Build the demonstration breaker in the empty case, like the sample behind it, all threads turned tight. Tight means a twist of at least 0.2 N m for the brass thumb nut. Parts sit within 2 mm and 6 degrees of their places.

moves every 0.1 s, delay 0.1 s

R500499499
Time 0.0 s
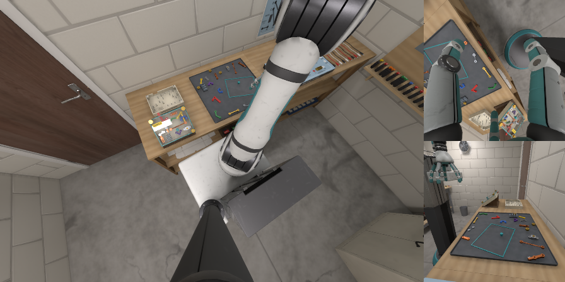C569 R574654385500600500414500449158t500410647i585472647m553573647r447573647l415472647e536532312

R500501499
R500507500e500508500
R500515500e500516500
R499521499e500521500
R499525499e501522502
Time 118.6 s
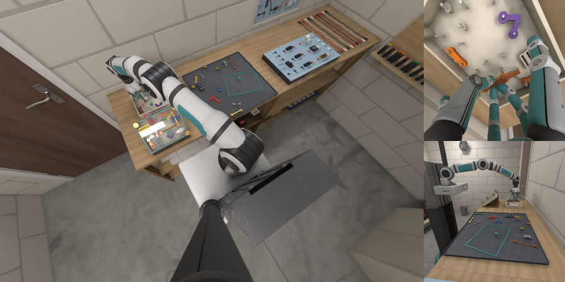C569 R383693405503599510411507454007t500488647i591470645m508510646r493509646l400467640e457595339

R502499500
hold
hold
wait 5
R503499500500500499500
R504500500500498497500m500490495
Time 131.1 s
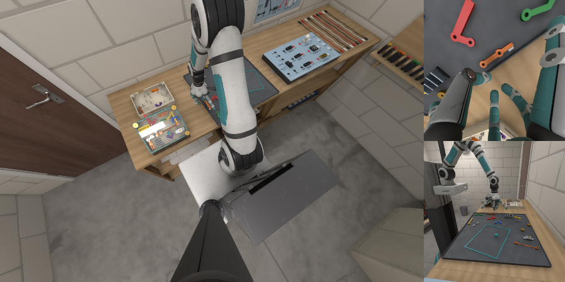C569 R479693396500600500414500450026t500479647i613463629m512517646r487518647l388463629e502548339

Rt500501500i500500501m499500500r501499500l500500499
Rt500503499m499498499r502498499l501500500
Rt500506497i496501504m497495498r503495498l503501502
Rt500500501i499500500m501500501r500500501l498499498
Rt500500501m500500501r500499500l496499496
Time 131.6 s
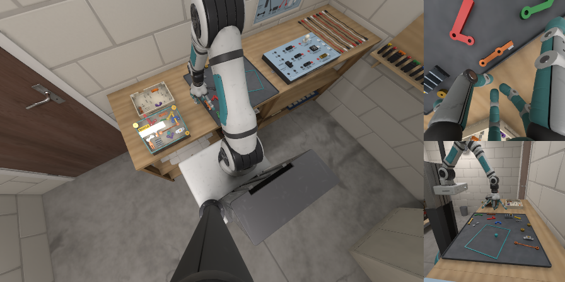C569 R479693396500600500414500450016t500484644i610464632m510513645r490513645l393465634e502548340

R504500499t500496502i503499497m502503502r498502501l496499497
R509501500l496499496
R516502501
R521504501500501500500
R521506501i503499497
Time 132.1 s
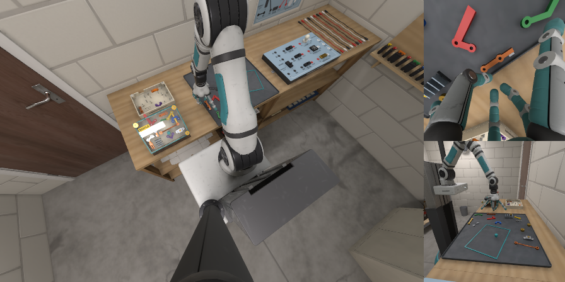C569 R485694397500600500413500450022t500480646i611464631m512516647r489515646l388464630e505549341

R518508501
R511511501
R506513500
R503510499
R501505499
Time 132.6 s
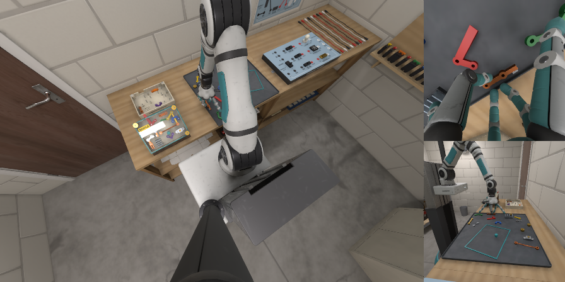C569 R491700397500600500413500450023t500480646i611464631m512516647r488515646l388463629e506552344

R501502500
R502502501
R503502501
R503502501
R503502500
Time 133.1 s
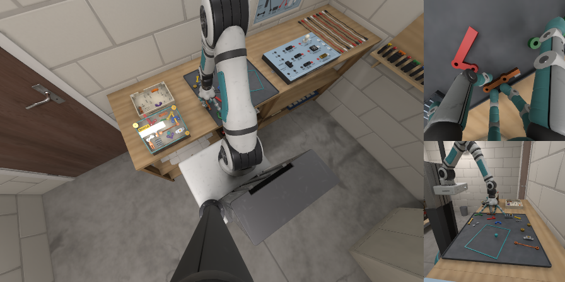C569 R491702398500600500413500450023t500480646i611464631m512516647r488515646l387463629e506553346

R503503500
R503504501r500500501
R504504502m500499500
R504502501l501500501
R504503501r500499500
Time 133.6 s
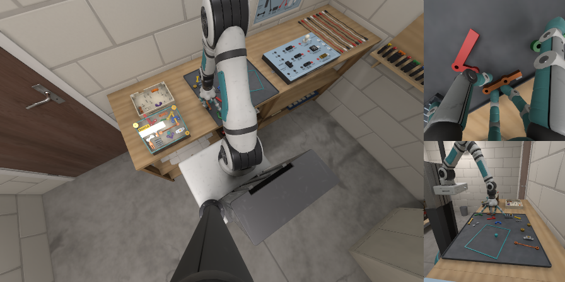C569 R492703398500600500413500450025t500480646i611464631m512518647r489517647l387463629e507554347

Rm500497499
R502504500m500496499r500498499
hold
Rm499495499r499497499
Rl499500500
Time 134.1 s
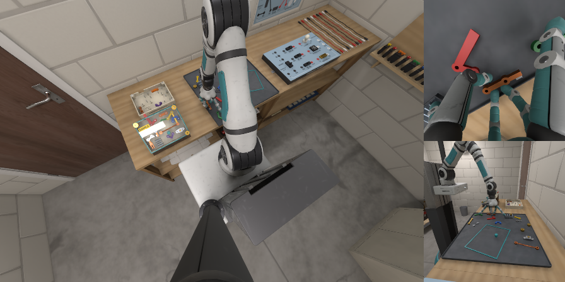C569 R492703399500600500413499450024t500480646i611464631m512518647r489516646l388463629e507554347

Rr500499500
Rm499494499
Rr500501500
Rt500500501r500501500
Rm499493499
